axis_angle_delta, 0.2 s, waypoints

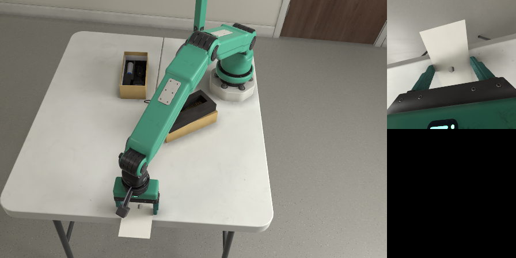R 590 195 12, 0 0 -100, 71 -71 0, 86. Camera 860 618 920, -49 -45 -75, -73 68 7

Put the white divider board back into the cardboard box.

position: 0.7 0.7 0.4; gripper: 9.9
